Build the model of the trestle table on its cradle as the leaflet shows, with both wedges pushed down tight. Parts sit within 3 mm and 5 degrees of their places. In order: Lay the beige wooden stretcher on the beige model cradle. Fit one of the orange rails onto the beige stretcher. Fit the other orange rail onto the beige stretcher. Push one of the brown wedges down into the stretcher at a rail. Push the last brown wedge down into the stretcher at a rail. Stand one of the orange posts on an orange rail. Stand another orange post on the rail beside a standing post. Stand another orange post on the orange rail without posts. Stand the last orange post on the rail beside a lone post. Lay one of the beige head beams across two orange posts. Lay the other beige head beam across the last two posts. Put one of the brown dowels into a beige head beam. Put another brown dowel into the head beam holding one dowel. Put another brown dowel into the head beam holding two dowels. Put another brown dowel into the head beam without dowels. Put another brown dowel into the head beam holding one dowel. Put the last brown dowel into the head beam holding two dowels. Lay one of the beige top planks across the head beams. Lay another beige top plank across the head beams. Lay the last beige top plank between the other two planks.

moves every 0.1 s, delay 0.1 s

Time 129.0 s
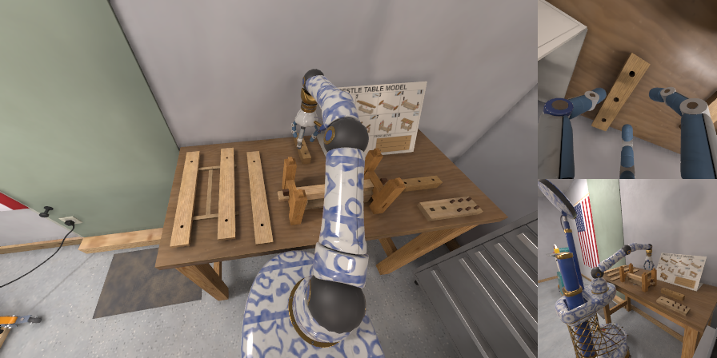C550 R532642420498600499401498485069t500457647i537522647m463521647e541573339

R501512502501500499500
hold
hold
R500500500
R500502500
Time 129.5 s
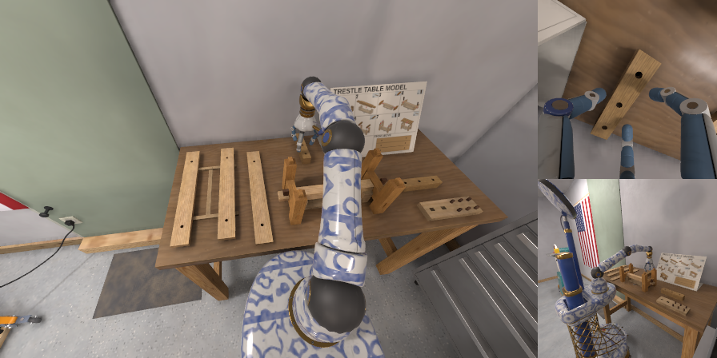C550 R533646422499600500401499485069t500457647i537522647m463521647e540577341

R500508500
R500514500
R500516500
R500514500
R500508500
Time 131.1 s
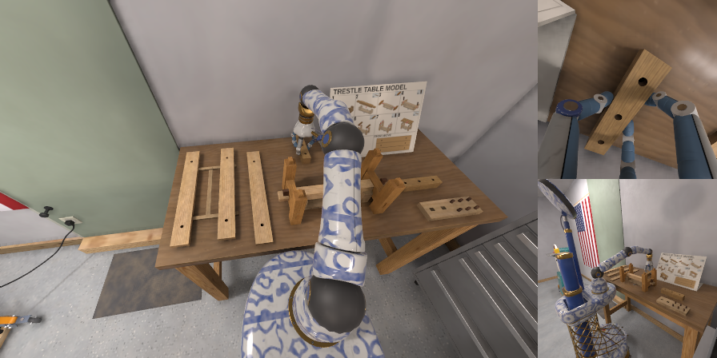C550 R533653422499600500401499485045t500469647i525517647m474517647e541578342

Rt500517493i496489496m505490496
Rt500518492i499488496m502489496
hold
hold
R494490497
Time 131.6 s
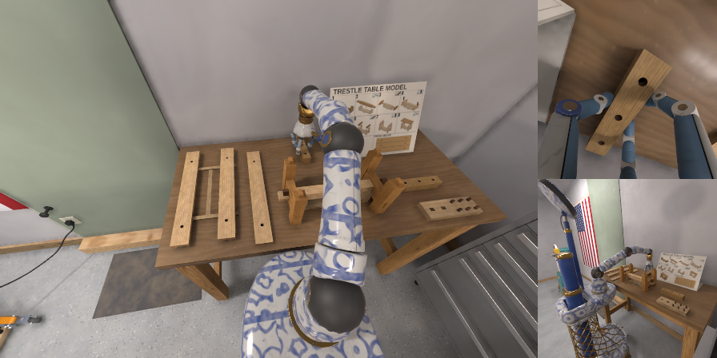C550 R533654422499600500401499485043t500470646i525516646m476517646e541578342

R485480494
R470474488
R457472482
R450470478e485474485
R450469476500501501500
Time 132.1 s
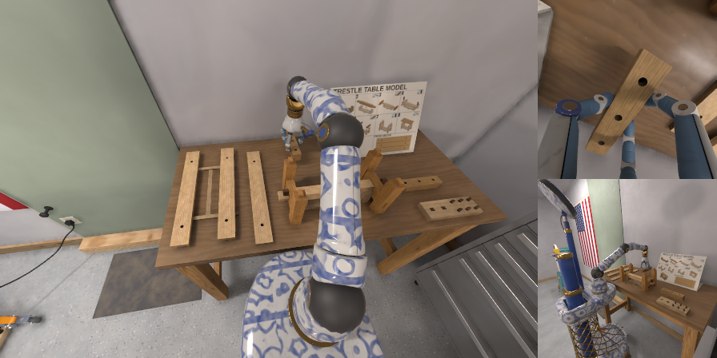C550 R518642415500600500401500485043t500470646i525516646m476517646e536569337

R454469474
R456469469
R461469465
R466469463
R471470460
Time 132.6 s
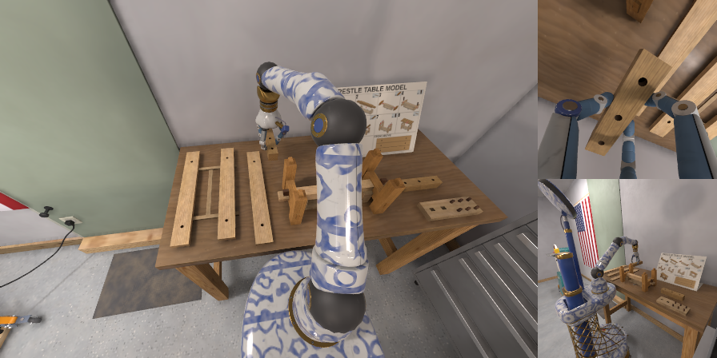C550 R494625398499600501401499486043t500470646i525516646m476517646e528555326

R474472458
R478473458
R480473457
R482474458
R484476460
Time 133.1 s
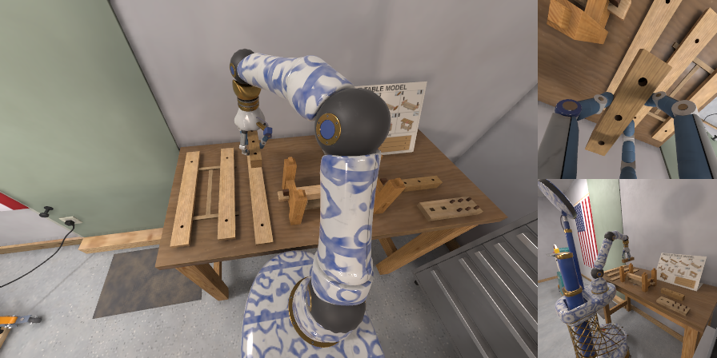C550 R481610375499600501401499486043t500470646i525516646m476517646e525541308

R488481469
R493487479
R496493490
hold
hold
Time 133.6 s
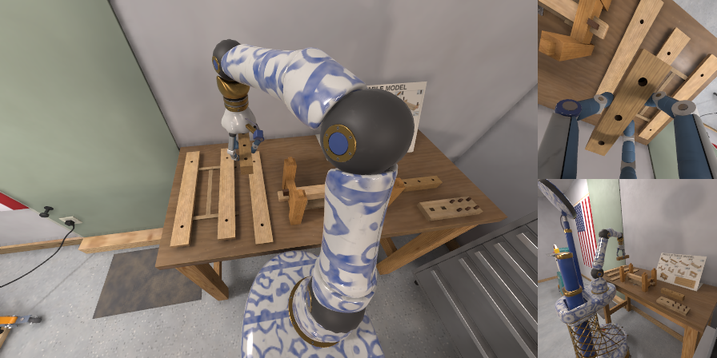C550 R476603362499600500401499486043t500470646i525516646m476517646e524536297

hold
hold
B497496500
B493487500
B488478500
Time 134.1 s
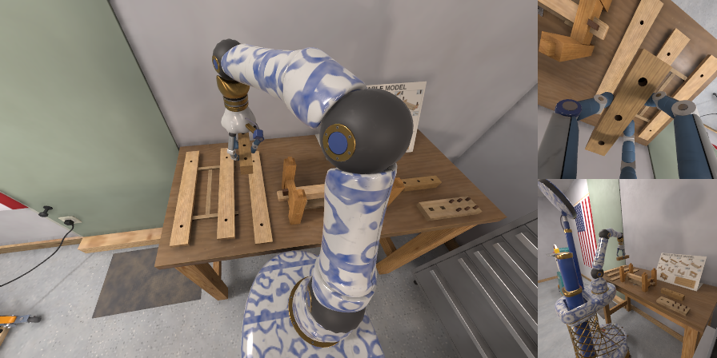C550 R476603362499600500401499486043t500470646i525516646m476517646e524536297

B484471500
B481466500
B479462501
B478460501
B478461500
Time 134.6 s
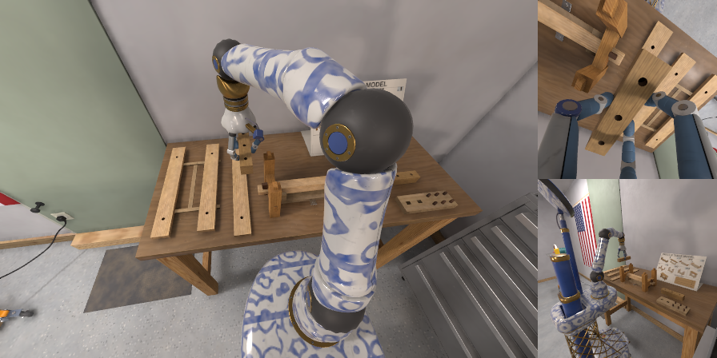C550 R476603362499600500401499486043t500470646i525516646m476517646e522536298

B480463500
B482468500
B486474500
B490482500
B495491500
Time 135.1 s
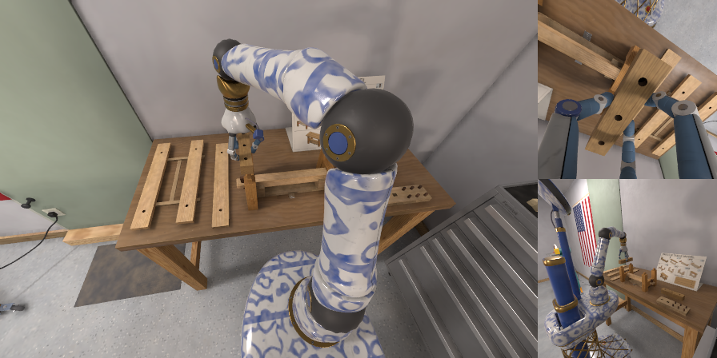C550 R476603363499600500401499486043t500470646i525516646m476517646e523536297

hold
hold
hold
R498503499
R496508498
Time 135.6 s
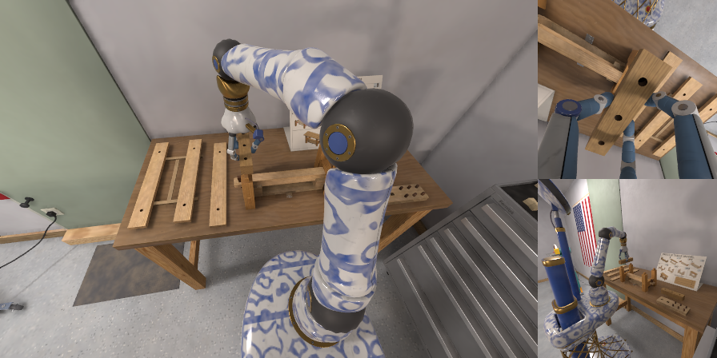C550 R476603363499600500401499486043t500470646i525516646m476517646e524536297

R497509499500499499500
R500508500
R500505500500500500500
hold
hold
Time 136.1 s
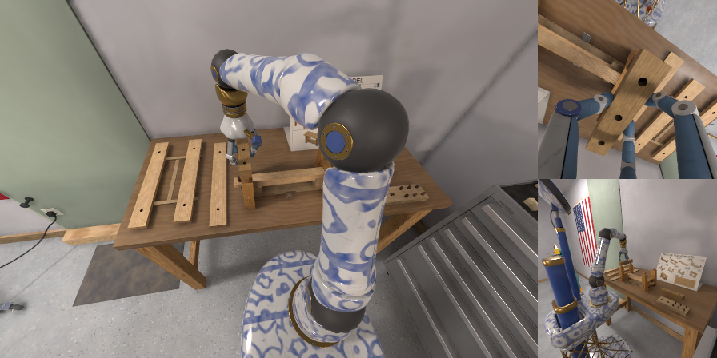C550 R474607362500600500401500485043t500470646i525516646m476517646e524537298

hold
R501500500
R501503500500501499500
R501504500
R500504500
R501503499
R500503499
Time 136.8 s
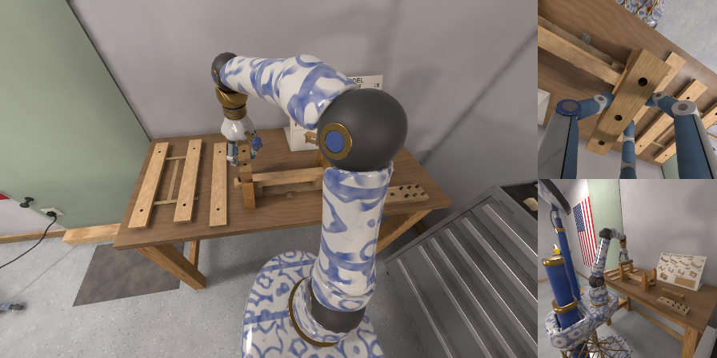C550 R475609362501600500401500486043t500470646i525516646m476517646e523537298

R500503500
R500504500
R500505500
R500505500
R500505500
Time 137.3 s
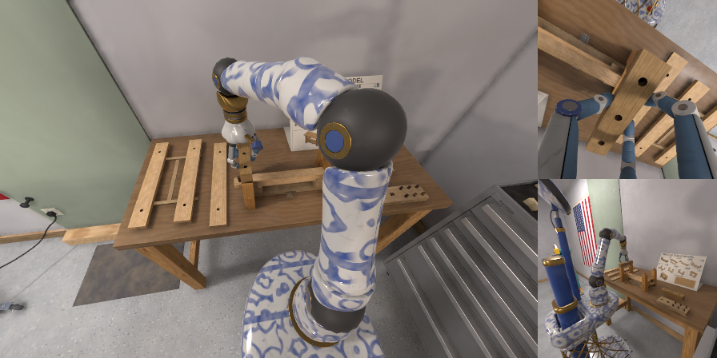C550 R475612362501600500401500486043t500470646i525516646m476517646e523537298

R500504500
R500503500
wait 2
R500501500t500501500i501499501m498499501
Ri500499500m499500500
Rt500500499i501500500
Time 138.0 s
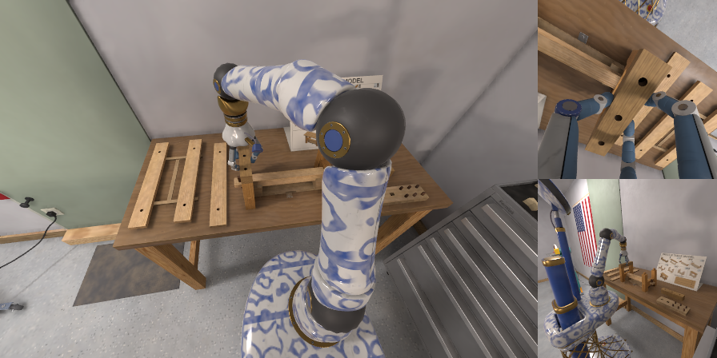C550 R475614362501600500401501486045t500469647i526517646m475517646e523537299

Rt500500499i501500500m499500500
Rt500499500i502500500m498500500
R501498500t500498500i503501500m497501500
R501489500t500494500i506502500m494502500
R501479500t500489500i511504500m489504500
R504472501500502500500t500492500i509503500
R512470503500505500500i505502500
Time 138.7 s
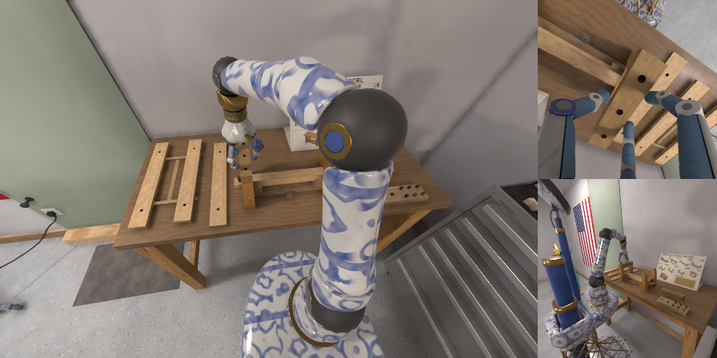C550 R475609362500600500401500486059t500461646i532520646m469520646e524537298

R532478506500511500500m498500500
R552488510500518500500
R561493512500521500500
R563495512499522500500
R562496512500521499500
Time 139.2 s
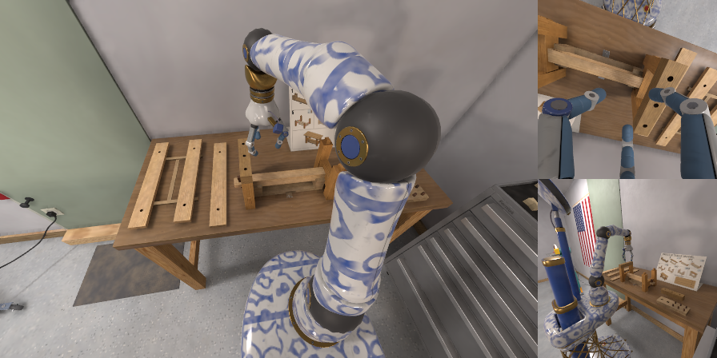C550 R495599366500600500401500511069t500457646i537521646m463521646e528534292

R560499512500520499500
R556502511500520499500
R553506511500519499500
R549509510500517499500
R547512509500516499500
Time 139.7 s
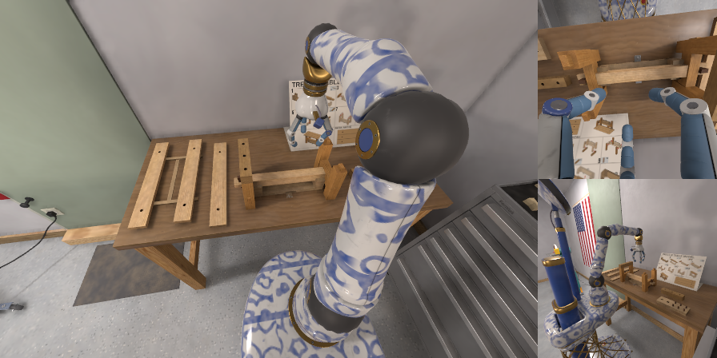C550 R528599373500600500413500549069t500457646i537521646m463521646e534534292

R543514508500515500500
R540515508500514500500
R536516507501513499500
R533517506501512499500
R531518505500511499500
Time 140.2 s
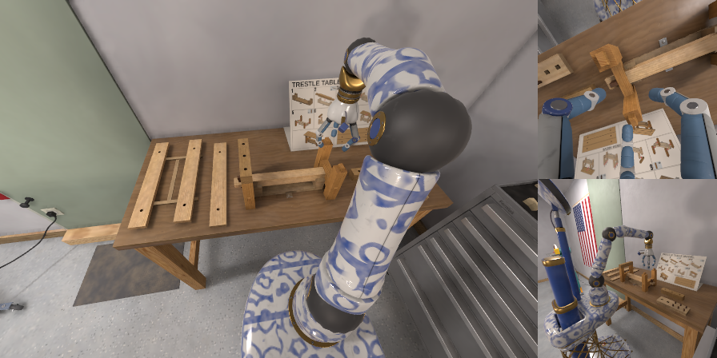C550 R551607378499600500430500571069t500457646i537521646m463521646e540537298

R529518506500510499500
R526518506500509500500
R525518505501508500500
R524518505501508499500
R524518504500509499500
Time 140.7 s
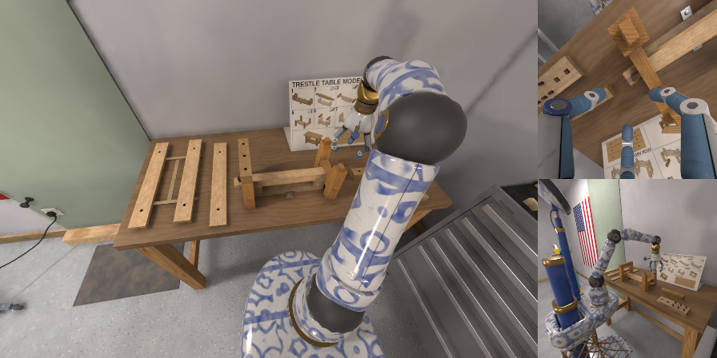C550 R567618381499600499445500583069t500457646i537521646m463521646e546541304

R524519504500509500500
R524519505501508500500
R524518505501508499500
R524518505500508499500
R523518505500508500500
